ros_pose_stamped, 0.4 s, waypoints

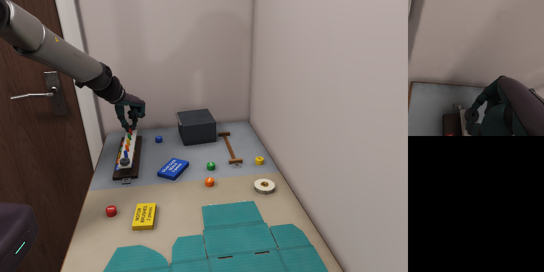R 197 585 58, 1 4 -100, 29 96 4, 10, tips 14 29 124, 16 64 125, 6 44 68, -10 40 61, -21 40 55. Base. Camera 605 -289 483, -16 88 -45, 99 17 -3
pose: {position: {x: 0.1972, y: 0.5852, z: 0.0581}, orientation: {x: 0.144, y: 0.989, z: 0.019, w: 0.001}}
gripper: {position: 0.0099}
thumb: {thumb_x: 0.0137, thumb_y: 0.0291, thumb_z: 0.1241}
index: {index_x: 0.0155, index_y: 0.0641, index_z: 0.1251}
middle: {middle_x: 0.0063, middle_y: 0.0440, middle_z: 0.0683}
ring: {ring_x: -0.0097, ring_y: 0.0400, ring_z: 0.0606}
little: {little_x: -0.0208, little_y: 0.0398, little_z: 0.0546}
base: {forward: 0.0000, left: 0.0000, turn_left: 0.000}

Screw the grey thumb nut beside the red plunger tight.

pose: {position: {x: 0.1972, y: 0.5852, z: 0.0582}, orientation: {x: 0.270, y: 0.963, z: 0.020, w: 0.004}}
gripper: {position: 0.0000}
thumb: {thumb_x: 0.0179, thumb_y: 0.0459, thumb_z: 0.1194}
index: {index_x: 0.0177, index_y: 0.0480, index_z: 0.1201}
middle: {middle_x: 0.0064, middle_y: 0.0441, middle_z: 0.0633}
ring: {ring_x: -0.0097, ring_y: 0.0412, ring_z: 0.0571}
little: {little_x: -0.0208, little_y: 0.0397, little_z: 0.0526}
base: {forward: 0.0000, left: -0.0002, turn_left: 0.000}
